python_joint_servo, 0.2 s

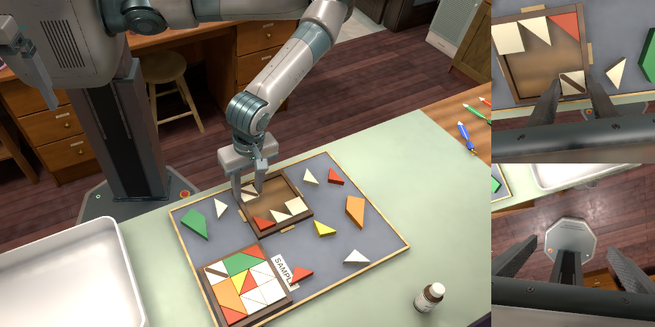R joints 109 11 -72 121 -63 98 -65, 362 23 319, 0 0 -100, 0 -100 0, 128. L joints -26 98 8 130 84 -72 67, 384 473 40, 0 0 -100, 41 -91 0, 47. Torso joints 724. Base. Camera 923 447 776, -65 3 -76, 4 100 0
right.servo_j([1.904, 0.196, -1.257, 2.110, -1.093, 1.709, -1.141])
right.gripper.move(0.128)
left.servo_j([-0.454, 1.708, 0.139, 2.261, 1.459, -1.250, 1.170])
left.gripper.move(0.047)
torso.move(0.724)
base.move(0.000, 0.000, 0.000)

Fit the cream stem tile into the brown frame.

left.servo_j([-0.448, 1.705, 0.138, 2.260, 1.462, -1.255, 1.166])
left.gripper.move(0.057)
